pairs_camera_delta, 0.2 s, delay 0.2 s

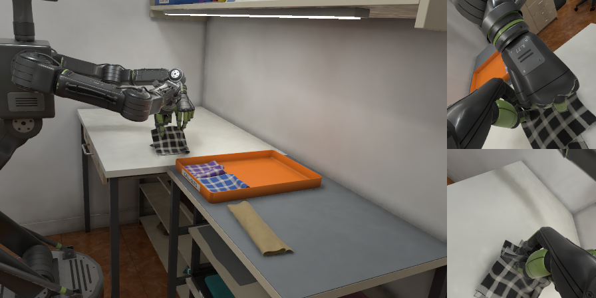R -265 -68 1609, -3 95 32, -41 -30 86, 0, tips 14 34 125, 23 50 126, 3 48 126, -10 43 56, -22 42 51. L -185 -95 1633, -7 95 30, -42 -30 86, 0, tips 15 -37 125, 22 -50 125, 4 -48 126, -10 -43 56, -22 -42 51. Base. Camera 1318, 7 -95 -30

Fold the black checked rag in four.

R: position x=+0 y=-14 z=-5 rotation rx=-0.1 ry=+0.0 rz=+0.1 thumb thumb_x=+3 thumb_y=+25 thumb_z=-10 index index_x=-3 index_y=-12 index_z=-5 middle middle_x=+3 middle_y=-12 middle_z=-6 ring ring_x=+0 ring_y=+0 ring_z=+0 little little_x=+1 little_y=+0 little_z=+1 | L: position x=+0 y=-11 z=-3 grip=+1 thumb thumb_x=+3 thumb_y=-25 thumb_z=-10 index index_x=-2 index_y=+12 index_z=-5 middle middle_x=+0 middle_y=+11 middle_z=-7 ring ring_x=+0 ring_y=+0 ring_z=+0 little little_x=+1 little_y=+1 little_z=+1 | base forward=+0 left=+0 turn_left=+0.0
